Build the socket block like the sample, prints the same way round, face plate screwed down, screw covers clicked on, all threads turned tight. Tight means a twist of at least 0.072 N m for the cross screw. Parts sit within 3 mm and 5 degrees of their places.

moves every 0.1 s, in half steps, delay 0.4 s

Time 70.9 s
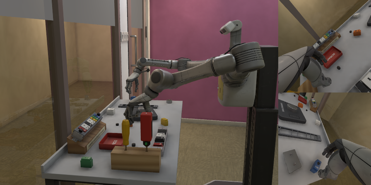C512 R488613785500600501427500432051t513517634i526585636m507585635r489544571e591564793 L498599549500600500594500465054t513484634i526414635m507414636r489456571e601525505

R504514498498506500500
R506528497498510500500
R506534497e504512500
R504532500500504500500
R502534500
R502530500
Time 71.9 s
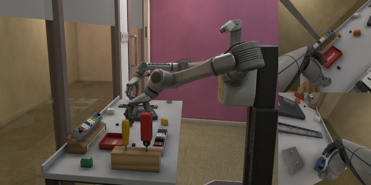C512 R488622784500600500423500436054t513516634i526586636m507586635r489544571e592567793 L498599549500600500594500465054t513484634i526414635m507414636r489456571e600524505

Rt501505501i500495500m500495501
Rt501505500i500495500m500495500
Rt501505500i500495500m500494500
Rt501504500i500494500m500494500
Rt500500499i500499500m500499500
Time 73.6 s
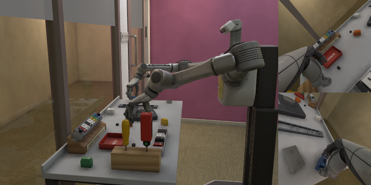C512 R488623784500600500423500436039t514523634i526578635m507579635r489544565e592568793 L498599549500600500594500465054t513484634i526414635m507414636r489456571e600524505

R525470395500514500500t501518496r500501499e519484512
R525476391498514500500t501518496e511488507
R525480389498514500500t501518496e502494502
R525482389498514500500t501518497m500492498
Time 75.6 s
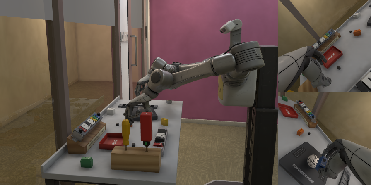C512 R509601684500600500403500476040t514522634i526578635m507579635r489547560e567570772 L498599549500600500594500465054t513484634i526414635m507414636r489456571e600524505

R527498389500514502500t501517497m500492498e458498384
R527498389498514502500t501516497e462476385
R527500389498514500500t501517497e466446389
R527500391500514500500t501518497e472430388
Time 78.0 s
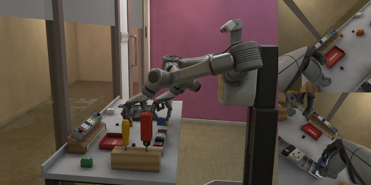C512 R528608591500600500401500517040t514522634i526578636m507579635r489547560e549549677 L494597546500600500594500466054t513484634i526414635m507414636r489456571e597524506

Rt500515497 L413508433498492500500
Rt500515496 L417530434498492502500
Rt500515496 L421550438498492502500
Rt500515497 L428562441498492502500
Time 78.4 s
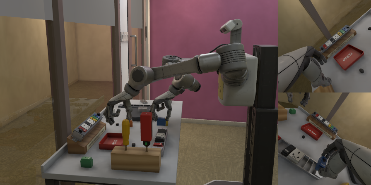C512 R528608591500600500401500517040t514522634i526578636m507579635r489547560e549549677 L475593532501600500596499471054t513484634i526414635m507414636r489456571e585525509

Rt500517497i499492498m499492498 L434566447496494502500e408564558
Rt501519496i499491498m499491497 L451560459496496502500
Rt501519496 L467546475496496502500
Rt501519496 L487524487
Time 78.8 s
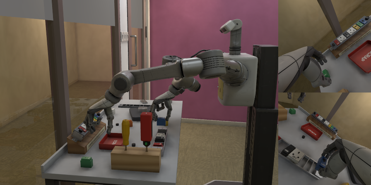C512 R527609591500600500401500517040t514522634i526578636m507579635r489547560e549549677 L457599518501600501597499476054t513484634i526414635m507414636r489456571e567532517

Rt501519496m500492498 L500506496
Rt501519496
Rt501519496
Rt501519496
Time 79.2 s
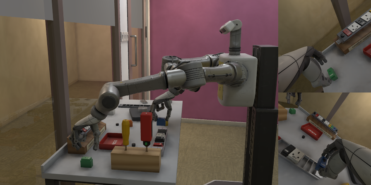C512 R527609591500600500401500517040t514522634i526578635m506578635r489547560e549549677 L446612509501600500598499479054t513484634i526414635m507414636r489456571e552544526

Rt501519496
Rt501519496 L505498506
Rt501519496 L507496505
Rt501518496
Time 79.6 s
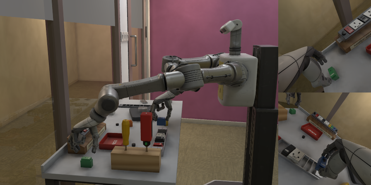C512 R528608591500600500401500517040t514522634i526578635m507579635r489547560e549549677 L445613508500600500598500480054t513484634i526414635m507414636r489456571e552545527

Rt501518496
Rt501518496
Rt501519496
Rt501519496
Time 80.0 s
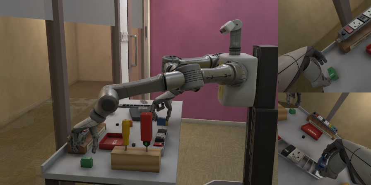C512 R527609591500600500401500517040t514522634i526578635m507579635r489547560e549549677 L445613508500600499598500480054t513484634i526414635m507414636r489456571e552545527

Rt501519496
Rt500519496
Rt500518496
Rt500518496
Rt500518496 L505502506500498500500
Rt500519496 L503516508502496500500
Rt500519496 L503528506502496502500
Rt500519496 L503534506
Rt500519496 L504530504500498500500
Rt500518496 L504528504
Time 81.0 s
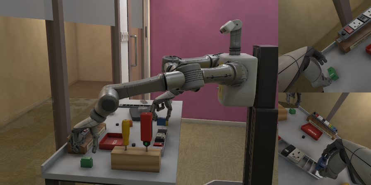C512 R528609591500600500401500517040t514522634i526578635m507579635r489547560e549549677 L445613508500600500598500481054t513484634i526414635m507414636r489456571e552545527

Rt500518496 L504520502
Rt500518496 L504510504
Rt500519496
Rt500519496
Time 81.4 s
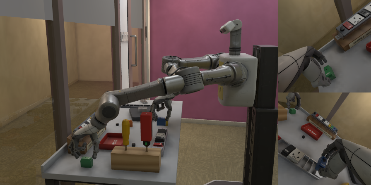C512 R527609591500600500401500517040t514522634i526578635m507579635r489547560e549549677 L445620509500600501598500483054t513484634i526414635m507414636r489456571e551548527

Rt500519496 Lt501497500i500503500m500504500
Rt500519496 Lt501495500i500505500m500505500
Rt500518496 Lt501495500i500505500m500506500
Rt500518496 Lt501495500i500505500m500506500
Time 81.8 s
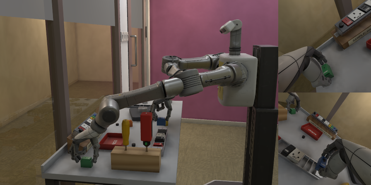C512 R528609591500600500401500517040t514522634i526578635m507579635r489547560e549549677 L445624509500600501599500483054t513484634i526414635m507414636r489456571e551550528

Rt500518496 Lt501496500i500505500m500505500
Rt500519496 Lt500495499i499502500m500502499
Rt500519496 Lt501484497i499506499m499506498r500500497
Rt500519496 Lt502475493i499510497m499511496
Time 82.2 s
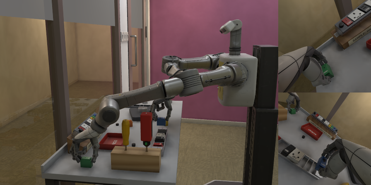C512 R527609591500600500401500517040t514522634i526578635m507579635r489547560e549549677 L445624509500600501599500483044t514480634i526419636m507420636r489456571e551550528

Rt500519496 Lt502477494r500500497
Rt500518496 Lt502478495i499512498m500512497r500500497
Rt500518496 Lt501479495r500500497
Rt500518496 Lt501479495r500500497
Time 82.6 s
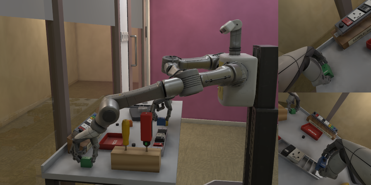C512 R528609591500600500401500517040t514522634i526578635m507579635r489547560e549549677 L445624509500600501599500483041t514478634i526421636m507421635r489456570e551550528

Rt500519496 Lt501480496i499511498m499511497r500500497
Rt500519496 Lt501482496i499510498m499510497r500499497
Rt500519496 Lt501483496i499509498r500499497
Rt500519496 L504494502t501483496i499508498m500509497
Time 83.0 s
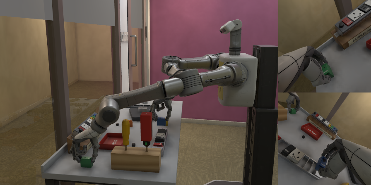C512 R528609591500600500401500517040t514522634i526578635m507579635r489547560e549549677 L445624509500600501599500483040t514477634i526422636m507421636r489456566e551550528

Rt500518496 Lt500484497r500499498
Rt500518496 Lt500483497m500508498
Rt500518496 Lt501482497r499498499
Rt500519496 Lt501481496m500509497
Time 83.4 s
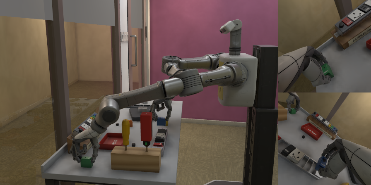C512 R528609591500600500401500517040t514522634i526578635m507579635r489547560e549549677 L445624509500600501599500483040t514478634i526422635m507422635r489455562e551550528

Rt500519496 L504494504t501482496
Rt500519496 L507472505t500483496
Rt500519496 L511448507t500483497e508470495
Rt500518496 L526428517t500483497e528446479
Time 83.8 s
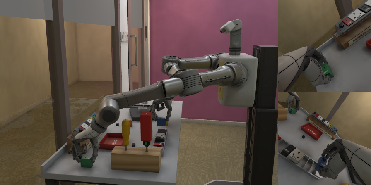C512 R528609591500600500401500517040t514522634i526578635m507579635r489547560e549549677 L445623509500600501599500483040t514478634i526422635m507422636r489454560e551550528

Rt500518496 L544418534498502500500t500482497
Rt500518496 L561418544t500482496m499508498
Rt500519496 L570424551500502500500t500482496
Rt500519496 L574436559502502500500t500483496
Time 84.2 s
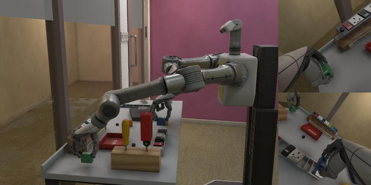C512 R527609591500600500401500517040t514522634i526578635m507579635r489547560e549549677 L446617510500600501599500483040t514478634i526422635m507422635r488453560e552547526

Rt500519496 L581450562502504500500t500483497
Rt500519496 L585470566t500483497
Rt500518496 L590486569502504498500t500483497
Rt500518496 L592498571502504498500t500483497
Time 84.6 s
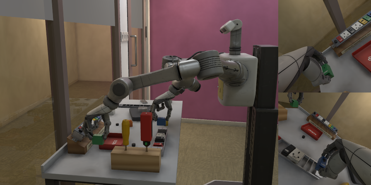C512 R528608591500600500401500517040t514522634i526578635m507579635r489547560e549549677 L458601519499600499598500482040t514478634i526422635m507422635r488453560e567532517

Rt500518496 L590504571t500483497
Rt500519496 L588510569502504498500t500483497
Rt500519496 L585512564t500484497i499507499
Rt500519496 L570512553t500484497
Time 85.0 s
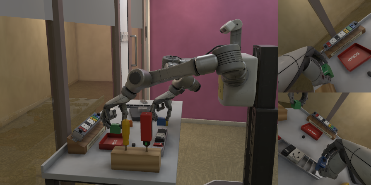C512 R528609591500600500401500517040t514522634i526578635m507579635r489547560e549549677 L476596532499600500598501479040t514478634i526422635m507422635r488453560e584526510

Rt500519496 L552514539502502500500t500484497
Rt500518496 L529510523t500484497m500508498
Rt500518496 L511504509t499485497
Rt500518496 Lt499485497m500507498
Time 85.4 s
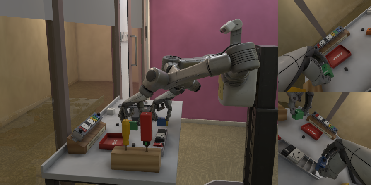C512 R528609591500600500401500517040t514522634i526578635m507579635r489547560e549549677 L494598546499600500597500477040t514478634i526422635m507422635r488453560e596524506

Rt500519496 L502498502t499485497
Rt500519496 Lt499485497
Rt500519496 Lt499485497
Rt500519496 L502498502t499485497
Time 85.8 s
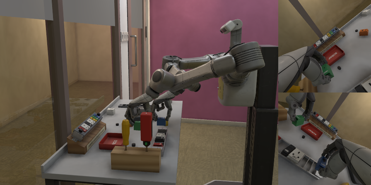C512 R527609591500600500401500517040t514522634i526578635m507579635r489547560e549549677 L498600550499600501597501477040t514478634i526422635m507422635r488453560e600524505

Rt500518496 L500500500t499485497
Rt500518496 Lt499485497
Rt500518496 Lt499485497
Rt500519496 Lt499485497
Rt500519496 Lt499485497
R502498504500502500500t500519496 L502496504t499485497
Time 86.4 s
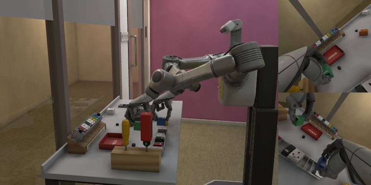C512 R528609591500600500401500517040t514522634i526578635m507579635r489547560e549549677 L498600549500600501597501477040t514478634i526422635m507422635r488453560e600524505

R501498508t500519496 L499496510t499485497 B500501502
R497498514500502500500t500518496 L496498517500502500500t499485497 B499502505
R494498521500502500500t500518496 L490498523498504500500t499485497 B499503507
R493498525500504500500t500518496 L489498527498504500500t499485497 B499504509
R491498531500506500500t500519496 L484496536500504500500t498485497 B498505512
R490498537500506500500t500519496 L480498544500506500500t498485497 B498505514
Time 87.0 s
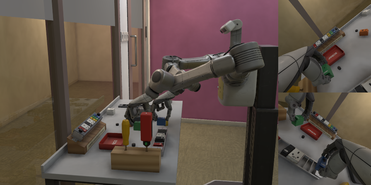C512 R528608592500600500401500517040t514522634i526578635m507579635r489547560e549549677 L498600550500600501597500477040t514478634i526422635m507422635r488453560e599524505

R488496543500506500500t500519496 L479496550500508500500t498485497 B498506516
R487498548500506500500t500519496 L476496557500508500500t498485497e447502516 B497507518
R483500552500508500500t500518496e488496539 L472498559500508500500t498485497 B497508519
R484498554502508500500t500518496 L472496563500508502500t498485497 B497508521
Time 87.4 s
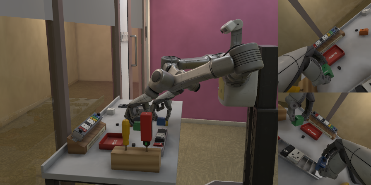C512 R527609592500600499402500517040t514522634i526578635m507579635r489547560e547549677 L498600550500600500597500477040t514478634i526422635m507422635r488453560e598525503

R482496558502510500500t500518496 L471498567500508502500t498485497 B497509522
R482498560500510500500t500519496 L469498572500508502500t498485497 B496509523
R481498564500510500500t500519496 L467498574500510500500t498485497 B496509523
R481498564500510500500t500519496 L467496574500510500500t498485497 B496509524
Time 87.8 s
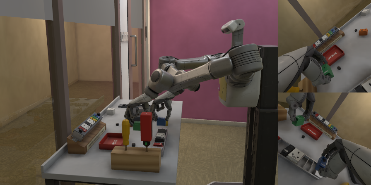C512 R527609592500600499401500517040t514522634i526578635m507579635r489547560e543549677 L498600550500600500597500476040t514478634i526422635m507422635r488453560e597526500

R481498564502510500500t500519496e487496552 L467496574500510502500t498485497 B496510524
R480498562502510500500t500518496e491496549 L467498574500510502500t498485497e437504529 B496510524
R480498562502510500500t500518496e489498551 L467498572500510500500t498485497 B497510524
R482498562500508500500t500518496e489500553 L467496570500508500500t498485497i500507499 B497509524
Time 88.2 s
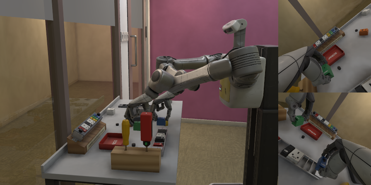C512 R527609592500600499402500518040t514522634i526578635m507579635r489547560e539549676 L498600550500600500597500476040t514478634i526422635m507422635r488453560e595527496

R482498560500508500500t500519496 L469498570500508502500t498485497 B497509522
R484498554500510500500t500519496 L473496565500508502500t498485497 B497508521
R485498552500508500500t500519496 L476498561500508500500t498485497 B497508520
R487498546502506500500t500519496 L475496553502508500500t498485497i499506499 B497507518
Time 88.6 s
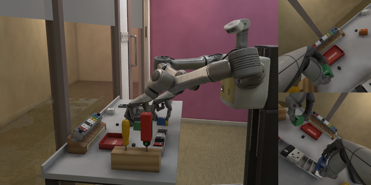C512 R527608592500600500402500518040t514522634i526578635m507579635r489547560e536549675 L498600550500600500597500476040t514478634i526422635m507422635r488453560e593528493

R486498544502506500500t500518496 L477496551500508502500t497486497 B497506516
R488498537500506500500t500518496 L480498544500506502500t497486497 B498505514
R491498533500506500500t500518496 L484498538500504500500t497485497 B498505512
R493498527t500519496 L487498530500504500500t498485497 B498504510
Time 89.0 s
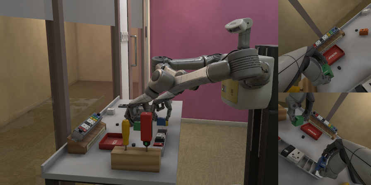C512 R527608592500600499401500517040t514522634i526578635m507579635r489547560e532549674 L498600549500600500597500477040t514478634i526422636m507422635r488453560e593529491

R496498519500502500500t500519496e498496516 L492498523t498485497 B499503508
R497498514500502500500t500519496e499494510 L496496517t497485497i499507499 B500502505
Rt500518496 Lt497485497
Rt500518496 Lt497485497
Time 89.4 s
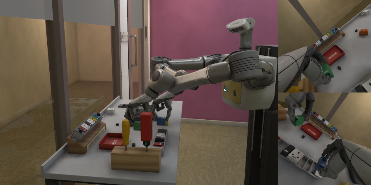C512 R527609592500600500402500517040t514522634i526578635m507579635r489547560e531549674 L498600550500600501597500476040t514478634i526422636m507422635r488453560e593530491

Rt500518496 Lt497485497
Rt500519496 Lt497485497
R502496502t500519496 L502498502t497485497
Rt500519496 Lt497485497
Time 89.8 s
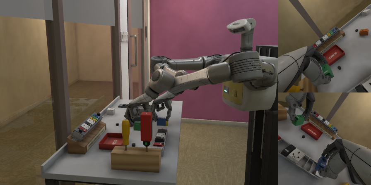C512 R527609591500600500401500517040t514522634i526578635m507579635r489547560e531549673 L498600549500600500597500477040t514478634i526422636m507422635r488453560e593531490

Rt500518496 Lt497485497
Rt500518496 Lt497485497
Rt500518496 Lt497485497
Rt500519496 Lt497485497i500506499
Rt500519496 Lt497485497
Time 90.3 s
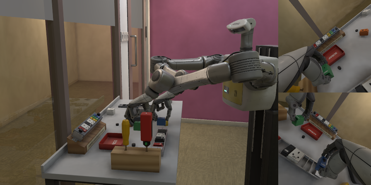C512 R527608591500600500401500517040t514522634i526578635m507579635r489547560e531548673 L498600549500600501597500477040t514478634i526422636m507422635r488453560e593531490

R504502500t500519496 Lt497485497
R507510491t500518496e504488481 Lt497486497
R510516485t500518496e503478476 Lt497486497
R507510491t500518496e504484481 Lt497486497
R504502500t500519496 Lt497485497
R502500504t500519496 Lt497485497
Rt500519496 Lt497485497
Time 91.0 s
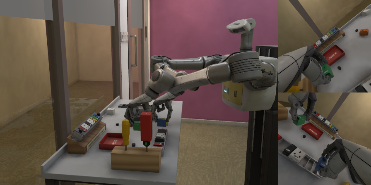C512 R528610590500600500401500517040t514522634i526578635m507579635r489547560e531548672 L498600549500600500597500477040t514478634i526422636m507422635r488453560e593531490

Rt500518496 Lt497485497
Rt500518496 Lt497485497
Rt500518496 Lt497485497
Rt500519496 Lt497485497
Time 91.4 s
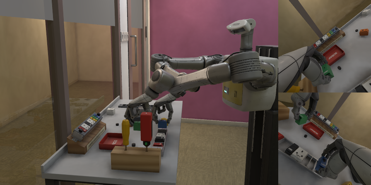C512 R529611589500600500401500517040t514522634i526578635m507579635r489547560e531545670 L498600549500600500597500477040t514478634i526422636m507422635r488453560e593531490

Rt500519496 Lt497485497
Rt500519496 Lt497485497
Rt500519496 Lt497485497
R500502504500500498500t500518496 Lt497485497
R499508506499502494500t500518496 Lt497485497
R497512506499504490500t500518496 Lt497485497
R497512506499504490500t500519496 Lt497485497
R498510504t500519496 Lt497485497i499507499
R500510504500502498500t500519496 Lt497485497
R502510504t500519496 Lt497485497
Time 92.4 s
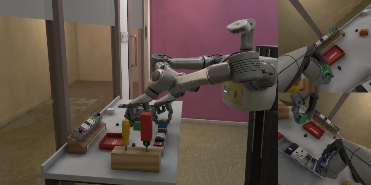C512 R529612589502600500402502517040t514522634i526578635m507579635r489547560e531546670 L498600549500600501597500477040t514478634i526422636m507422635r488453560e593531490

R503508506t500518496 Lt497485497
R503506506t500518496 Lt497486497
R501506506t500518496 Lt497486497
R500506504t500519496 Lt497486497i499506498m500506498
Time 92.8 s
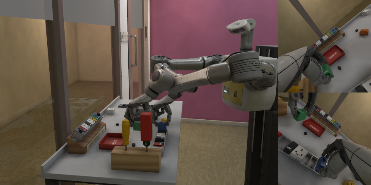C512 R528615590507600500402507520040t514522634i526578635m507579635r489547560e531548671 L498600549500600501597500477040t514478634i526422636m507422635r488453560e593531490

R502504502t500519496 Lt497485497
R502502502t500518496 Lt497485497
R500500504t500518496 Lt497483496i499507499m500507498
R498500504t500518496 Lt498481496i499508499m500508498
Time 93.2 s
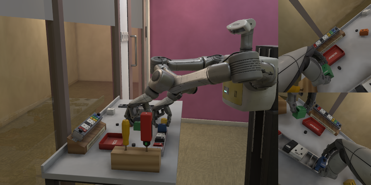C512 R528617590507600500402507520040t514522634i526578635m507579635r489547560e531549672 L498600549500600501597500477040t514478634i526422636m507422635r488453560e593531490

R498498504t500518496 Lt498481496i499509499m499509498
R498498502t500519496 Lt497481496
Rt500519496 Lt497482496
R502500504500500504500t500518496 Lt497483496i499508498
